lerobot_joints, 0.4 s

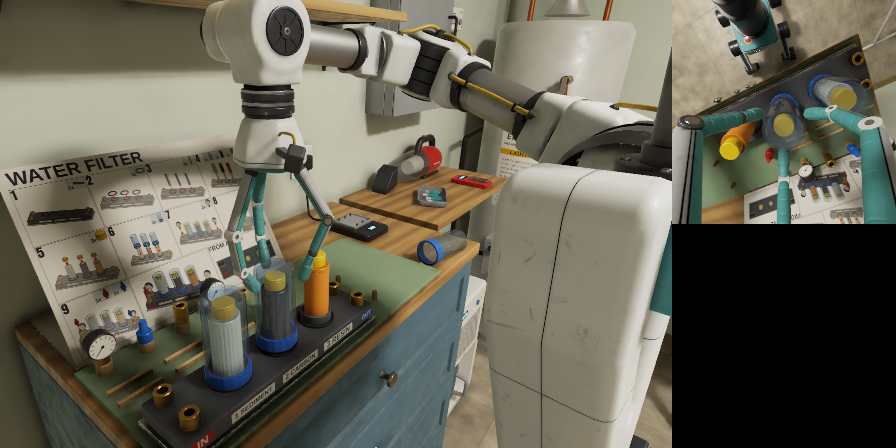R joints 109 17 -86 105 -73 95 -133, 372 67 159, 0 0 -100, 74 67 0, 59, tips 0 -36 199, 31 18 200, -32 18 200. Torso joints 322. Base. Camera -37 363 433, 66 -65 -38, -70 -71 2
{"j1.pos": 108.8, "j2.pos": 17.1, "j3.pos": -85.7, "j4.pos": 105.2, "j5.pos": -73.3, "j6.pos": 94.7, "j7.pos": -132.8, "grip.pos": 34, "thumb_x.pos": 0.0, "thumb_y.pos": -35.9, "thumb_z.pos": 199.4, "index_x.pos": 30.9, "index_y.pos": 18.1, "index_z.pos": 199.6, "middle_x.pos": -31.6, "middle_y.pos": 18.0, "middle_z.pos": 199.9, "t1.pos": 322.5, "forward.pos": 0.0, "left.pos": 0.0, "turn_left.pos": 0.0}

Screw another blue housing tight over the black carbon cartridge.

{"j1.pos": 108.9, "j2.pos": 17.0, "j3.pos": -85.9, "j4.pos": 105.3, "j5.pos": -73.5, "j6.pos": 94.6, "j7.pos": -132.2, "grip.pos": 28, "thumb_x.pos": 0.0, "thumb_y.pos": -30.9, "thumb_z.pos": 199.4, "index_x.pos": 26.9, "index_y.pos": 15.2, "index_z.pos": 199.6, "middle_x.pos": -26.6, "middle_y.pos": 15.0, "middle_z.pos": 199.9, "t1.pos": 322.5, "forward.pos": 0.1, "left.pos": -0.1, "turn_left.pos": 0.0}
